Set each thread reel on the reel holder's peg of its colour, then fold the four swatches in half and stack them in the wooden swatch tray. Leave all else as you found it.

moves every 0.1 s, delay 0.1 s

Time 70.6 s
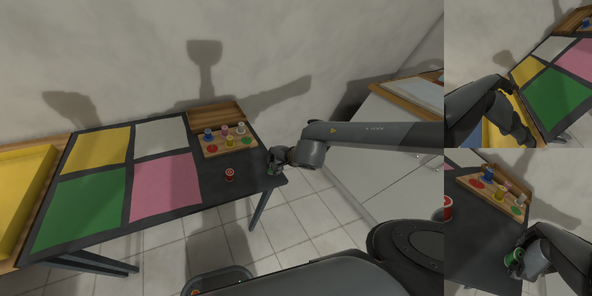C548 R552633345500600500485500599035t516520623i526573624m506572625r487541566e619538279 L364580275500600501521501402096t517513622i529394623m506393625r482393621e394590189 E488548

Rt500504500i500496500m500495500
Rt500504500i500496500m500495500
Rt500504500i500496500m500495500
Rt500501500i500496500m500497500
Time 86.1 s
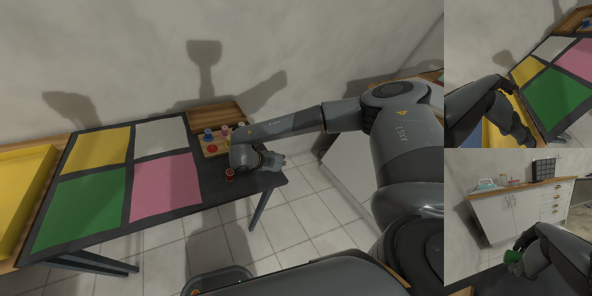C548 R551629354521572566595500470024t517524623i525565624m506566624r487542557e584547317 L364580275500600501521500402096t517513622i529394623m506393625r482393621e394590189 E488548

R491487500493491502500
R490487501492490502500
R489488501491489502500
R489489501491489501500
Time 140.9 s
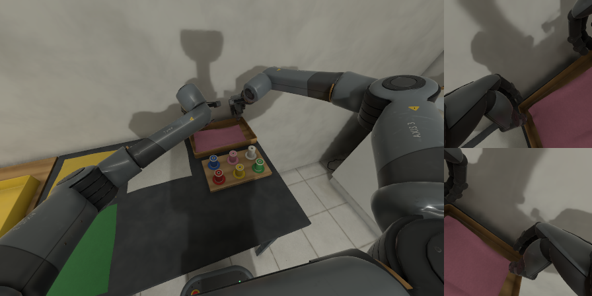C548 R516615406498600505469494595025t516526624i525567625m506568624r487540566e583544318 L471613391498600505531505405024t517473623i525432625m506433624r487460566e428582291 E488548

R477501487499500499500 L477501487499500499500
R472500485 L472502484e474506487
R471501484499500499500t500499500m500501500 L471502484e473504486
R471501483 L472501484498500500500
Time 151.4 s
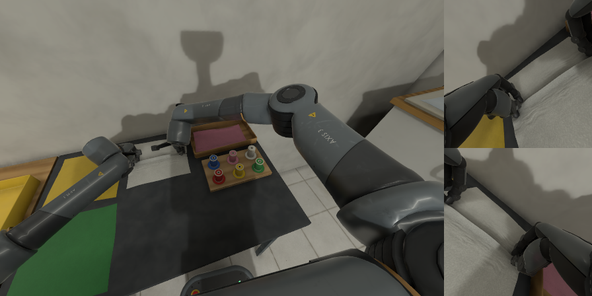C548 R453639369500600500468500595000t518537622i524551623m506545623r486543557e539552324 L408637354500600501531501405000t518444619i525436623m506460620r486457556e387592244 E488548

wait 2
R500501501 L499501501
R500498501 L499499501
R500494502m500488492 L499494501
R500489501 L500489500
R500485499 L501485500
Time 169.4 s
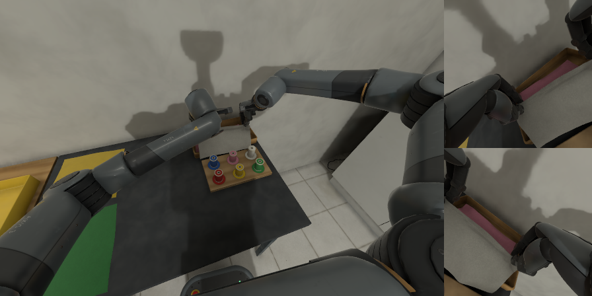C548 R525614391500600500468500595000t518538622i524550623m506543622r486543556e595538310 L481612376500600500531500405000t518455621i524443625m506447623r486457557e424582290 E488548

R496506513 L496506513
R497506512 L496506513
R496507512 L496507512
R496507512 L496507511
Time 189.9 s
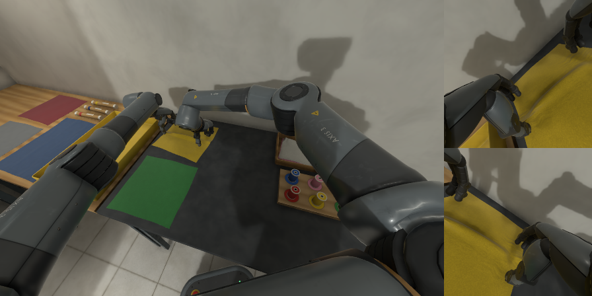C548 R478635386501600501541499591060t516508623i527585625m506585625r487540567e540551323 L435633406501600501459501409060t517492623i527415625m506415625r487460566e431569297 E488548

R501506501 L502507498
R502506501500499500500 L502506498500498500500
R501503500500499500500 L502504499
hold
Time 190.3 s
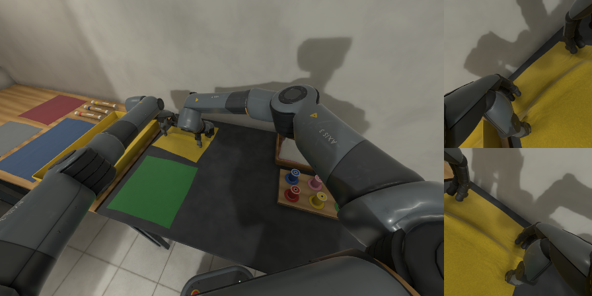C548 R479637387501600501539499592060t516508623i527585625m506585625r487540567e540552323 L436636405501600501461501408060t517492623i527415625m506415625r487460566e429572295 E488548

R500500500
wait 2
R500501500 L500500500
R500502500 L500502500
R500503500 L500503500
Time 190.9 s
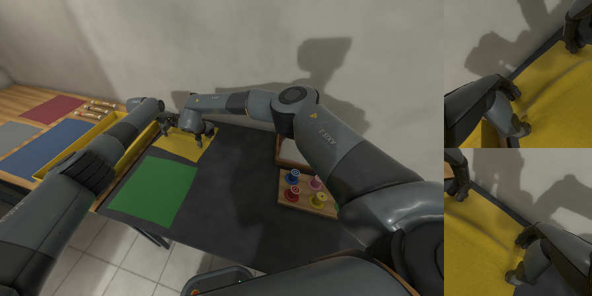C548 R479638387501600501539499592060t516508623i527585625m506585625r487540567e540553323 L436636405501600501462501408060t517492623i527415625m506415625r487460566e429573295 E488548

R500503500 L501503500
R500503500 L500503500
R500504500t501501500 L500503500
L500503500
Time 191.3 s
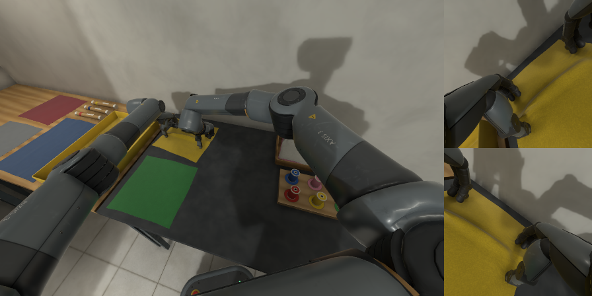C548 R479639387501600501539499592061t516508623i527585625m506585624r487540567e540553323 L436638405501600501462501408060t517492623i527415625m506415625r487460566e431572296 E488548

R500503499 L500504500
hold
hold
R500504501m500499500 L499504500t500499501m500499500
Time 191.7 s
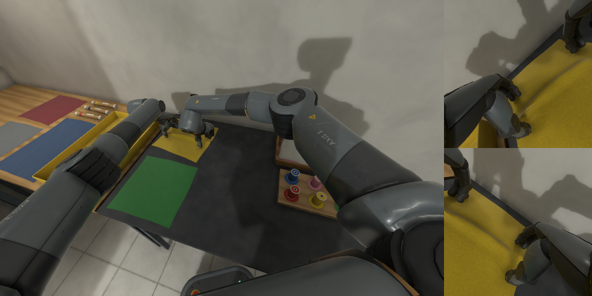C548 R479639387500600501539499592060t516509623i527585625m506586624r487540567e540553324 L436638405501600502462502408060t517492623i527415625m506415624r487460566e432572297 E488548

hold
hold
R500504500 Lt501499500
hold
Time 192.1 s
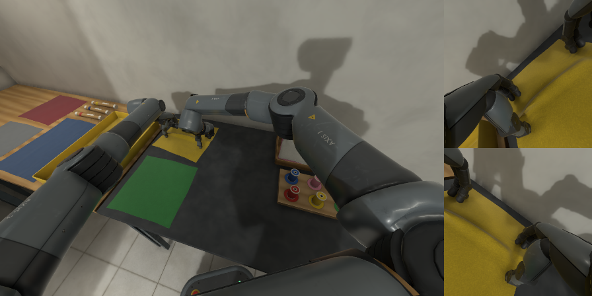C548 R479639387500600501539499592060t516508623i527585625m506585624r487540567e540554324 L436638405500600501462501408060t516492624i527415625m506415624r487460566e433571297 E488548

Rt502501501
Rt501504500i500497500m500497500 Lt500498500i500503500m500503500
Rt500509500i499491500m500492500 Lt500492500i499508500m500508500
Rt500512500i499488500m500488500 L500505500500500500500t500488500i499512500m500512500
Rt500502500i499488500m500488500 Li499512500m500512500
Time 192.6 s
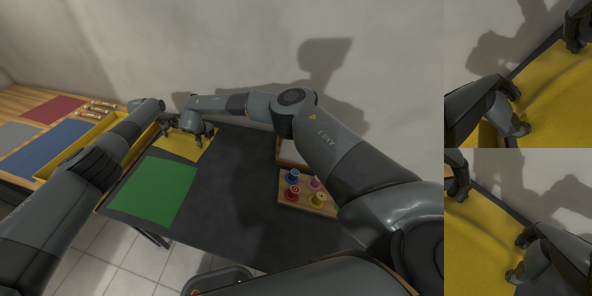C548 R479639387500600500538500592055t516510624i527580625m506582625r487540567e540554324 L436638405500600501462501408055t516490624i527418625m506419625r487460566e433571297 E488548

Rt501499500i499488500m500488500 L499505500t501501500i499512500m500512500
R501504502t501505500i500498500m500498500 L499505501i499512500m500505500
Rt502520498i499493498m500494498r500500498 Li500504500m500505500
Rt503534493i499488496m500490495r500500497 Lt501492499i500505498m500502499
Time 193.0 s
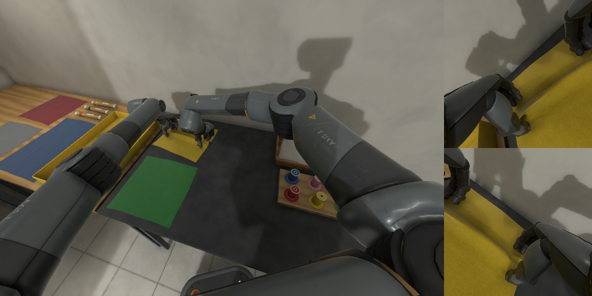C548 R479639387500600501538499592044t516510624i526571625m506570624r487540567e540553324 L436637406501600502462502408044t517490624i526427626m506431625r487460566e432572297 E488548

Rt503537491i499485496m500487495 L498505499t501478497i499510497m500508497r500499498
Rt503529491i499487497m500488496r500500497 Lt502467493i499518496m500513495r500500497
Ri499490498m500490498r500500497 Lt502465491i499516496m500514495r500500497
Rt501510497i499490498m500492499r500500497 Lt502474492i499513497m500512496r500500497
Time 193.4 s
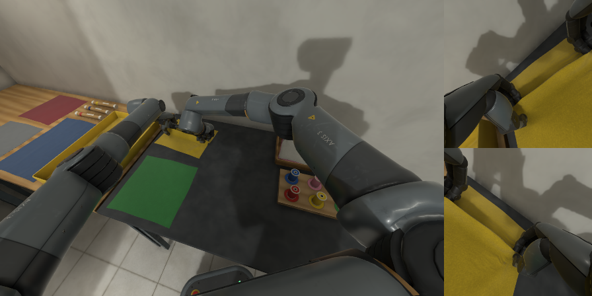C548 R479639387501600501539499592000t518542618i525557621m506558620r487540563e540554324 L436638405500600501462501408010t518467620i525440622m506442621r487460564e433571297 E488548

R500503500m500492499r500500497 Lt501487496i499511498m500509498r500500497
Rt501508498i499492498m500494499r500500497 Lm500508498r500500497
R500503500t500503500i499494499m500496500 Lt500494499i499508498m500507499r500500497
Rt500500501i500495500m500498500r500501498 L499504500t500498500i499507498m500505500
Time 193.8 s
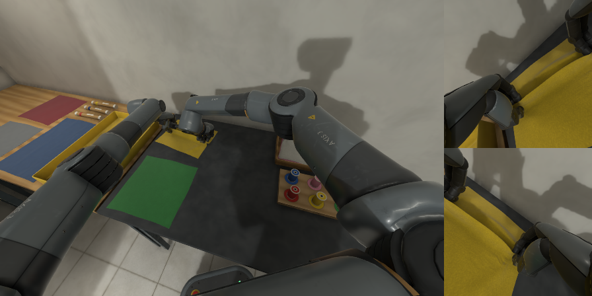C548 R479639387500600501539499592000t518541619i524556623m506554622r487540559e540554324 L436638406501600502462502408000t519459619i524444623m506448621r487460561e433571297 E488548

R500504500t500498502i500497500m500499501 Lt499501501i500506499m500504500r500499497
Rt500497502r500501499 Lt499503502i500504500m500503501
Ri500499500m500500501r500502499 Lt499503502m500502501
Rt500497501r500501501 Lt499503502i500503500r500498500
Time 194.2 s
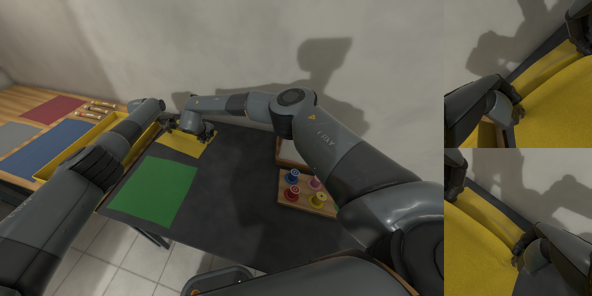C548 R479639387500600501539499592000t517538622i524554623m506554623r487541558e540554324 L436638406501600502462502408000t518463621i524445624m506450623r487459557e434571297 E488548

Rr500500502 Lr500499501
R499504499t500496502i500500501r500499503 Lt499502501r500500502
Rm500501501r500499503 Lr500501503
Rt500496501r500499503 Li500502500r500501503
Rt500497501i500500501m500500501r500499503 Lr500501503
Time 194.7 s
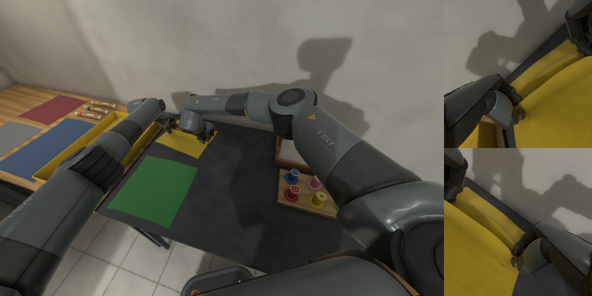C548 R479639387500600501539499592000t517537622i524553624m506554624r487541560e540554324 L436638406501600502462502408000t517465623i524446624m506451624r487458559e434571297 E488548

R499504499m500499500 Lm500500501r500501503
Rr500500502
Ri500499500m500499500 Lm500501500r500500502
Rm500499500 Li500502500
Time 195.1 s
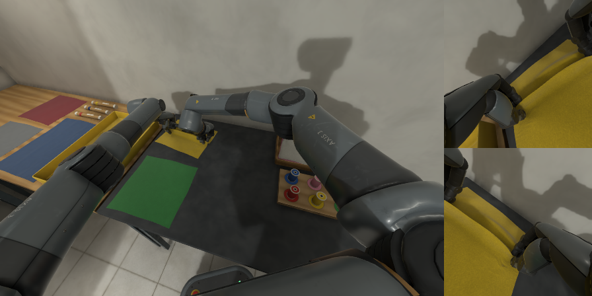C548 R479639387500600501539499592001t517536623i524553625m506554624r487540564e540553324 L436638406501600502462502408000t517466623i524447625m506451624r487460563e434571297 E488548

R499504499r500500501
Rt500499500m500499500 L498505498r500500501
Li500502499
L498505499
hold
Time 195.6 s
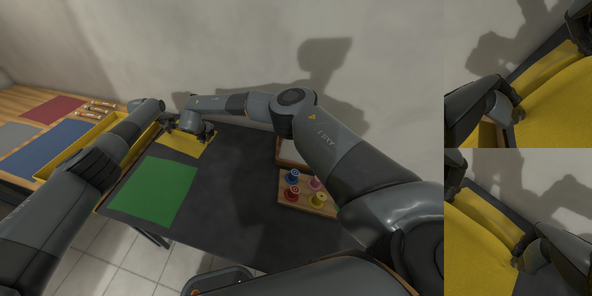C548 R479639387500600501539499592000t517535623i524552625m506553624r487540565e540553324 L436637406501600502462502408000t517466623i524447625m506451624r487460565e432572297 E488548

hold
hold
Rt500502500i500498500m500499500 Lt500497500i500504499m500502500
Rt501512496i499493497m500494497r500500499 Lt501488496i499509497m500506497r500500499
Rt502522491i499488494m500489494r500500497 Lt502478491i499514494m500511494r500500497
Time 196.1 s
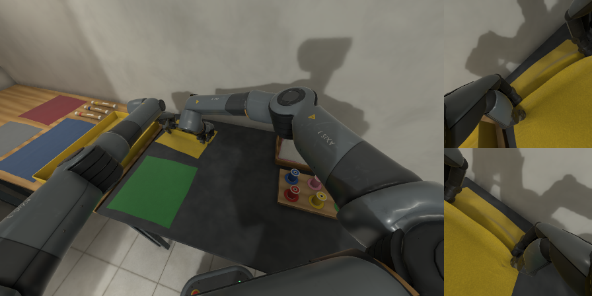C548 R479639387500600501539498592000t517535623i524552625m506552624r487540565e540553324 L436638406501600502462502408000t517466623i524447625m506452624r487460565e433571297 E488548

Rt504530487i499483492m500486492 Lt504471486i498519492m500515491
R499504498t504529487r500500497 L498504498r500500497
Rr500500497 Lr500500497
Rt504529486i499482492m500486492 Lt503471487
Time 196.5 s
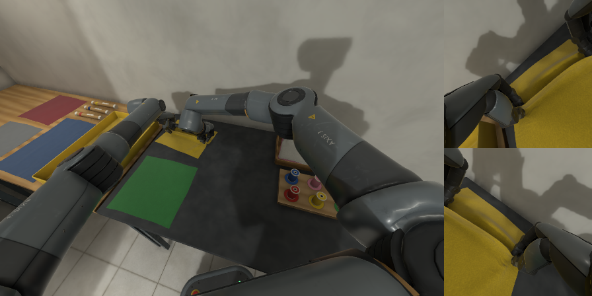C548 R479639387500600501539499592000t517538623i524552625m506550624r487540562e540553324 L436638406501600502462502408000t517463622i524449625m506453624r487459562e432572297 E488548

Rr500501497 Li498518492r500499497
hold
Ri498482492m500486492r500501498 Li498519492r500499498
Rr500501499 Lt504470486r500499499
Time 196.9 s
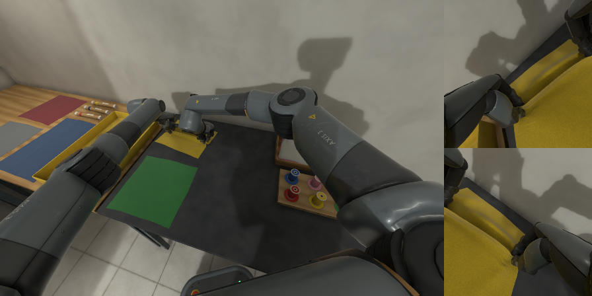C548 R479639387500600501539498592000t516538623i524552625m506550624r487541558e540553324 L436638406501600502462502408000t517463623i524449625m506453624r487459558e432572297 E488548

Rr500501499 Lr500499499
Rt505530486i498482492m500486492r500501499 Lt504469486i498519491m500514491
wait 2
R499502498i498481492m500485492 L500502499
R499499497m500485491 L499500498e496509496
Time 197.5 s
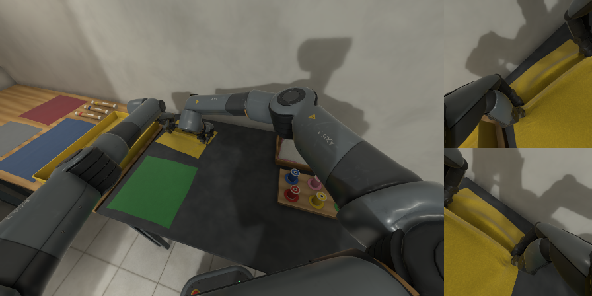C548 R479639387500600501539499592000t516538623i524551625m506550624r486543556e540553324 L436638405501600502462502408000t517463623i524449625m506454624r486457557e432572297 E488548

R499495497t505531485 L498495497e492512494
R500491497t505532485i498481491m500485491 L498491497e488509494
R500488496 L498487497
R499486496 L499486496
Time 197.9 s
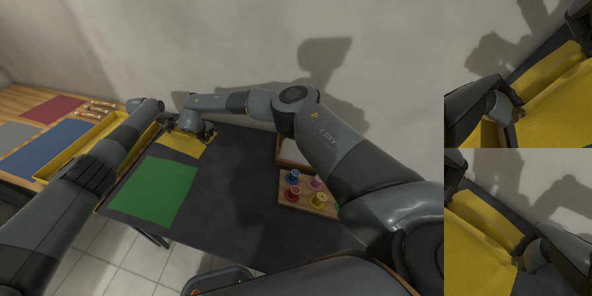C548 R479637386501600501539499592000t516538623i524550625m506549624r486543556e541552323 L436636404501600501462501408000t517463623i524449625m506454624r486457557e429576294 E488548

R499485497 L500486497
R500487497 L499488497
R500493498 L500492498
hold
